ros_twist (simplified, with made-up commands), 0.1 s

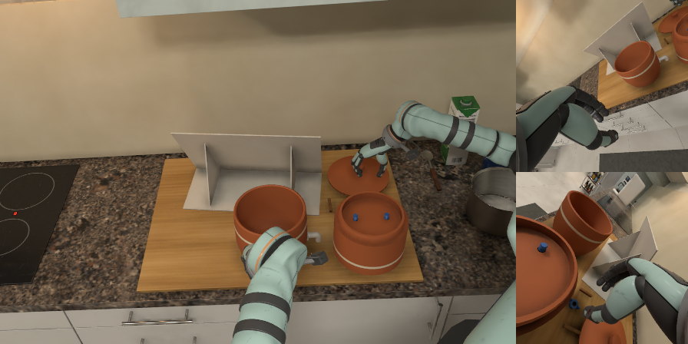R 538 -280 199, -1 0 -100, 81 59 -1, 37, tips 13 15 104, 17 64 105, 3 64 105. L 404 230 347, 1 0 -100, -97 25 0, 25, tips 13 -21 104, 18 -59 106, 3 -58 105. Base. Camera -58 589 1127, 58 -47 -66, -68 -73 -7

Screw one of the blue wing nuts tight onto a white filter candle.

right_twist: {linear: {x: 0.102, y: -0.009, z: -0.201}, angular: {x: 0.03, y: 0.06, z: 0.54}}
right_gripper: {position: 0.037}
right_thumb: {thumb_x: 0.000, thumb_y: 0.000, thumb_z: 0.000}
right_index: {index_x: 0.000, index_y: 0.000, index_z: 0.000}
right_middle: {middle_x: 0.000, middle_y: 0.000, middle_z: 0.000}
left_twist: {linear: {x: 0.000, y: 0.000, z: 0.000}, angular: {x: 0.00, y: 0.00, z: 0.00}}
left_gripper: {position: 0.025}
left_thumb: {thumb_x: 0.000, thumb_y: 0.000, thumb_z: 0.000}
left_index: {index_x: 0.000, index_y: 0.000, index_z: 0.000}
left_middle: {middle_x: 0.000, middle_y: 0.000, middle_z: 0.000}
cmd_vel: {linear: {x: 0.000, y: 0.000}, angular: {z: 0.00}}
